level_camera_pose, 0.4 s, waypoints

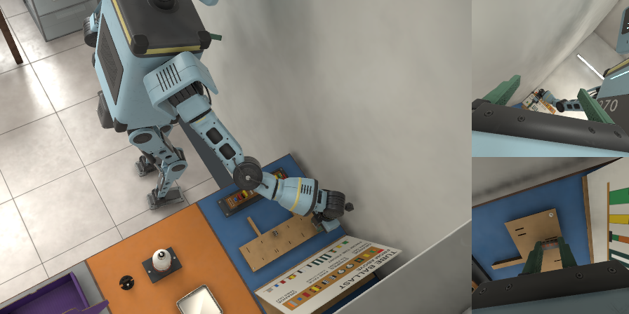R 510 1620 565, 0 100 0, 49 -1 -87, 29. L 75 1434 1256, 70 -49 -52, -71 -54 -45, 110. Base. Camera 2464, 11 88 45, 99 -13 0
R627905391500600500549499413029 L519858564570451448429446455110 B500500500

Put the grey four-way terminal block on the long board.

R613902395500600500495500400000
